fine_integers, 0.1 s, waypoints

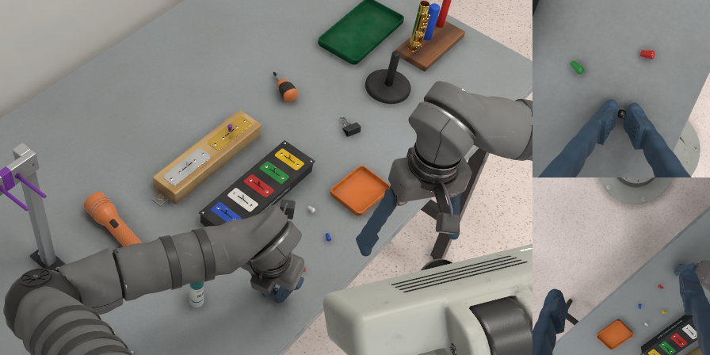R 400 -115 279, 0 0 -100, -12 99 0, 124. L 480 52 20, 21 -15 -97, -56 -83 0, 8. Camera -251 255 1252, 62 -14 -77, -14 -99 7
39954,-11482,27934,1876,-31354,-15,12400,48026,5217,2000,29029,-8958,3824,787

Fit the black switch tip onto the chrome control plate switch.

39952,-11483,27933,1876,-31354,-15,12400,48029,5219,4126,28957,-9136,3797,32
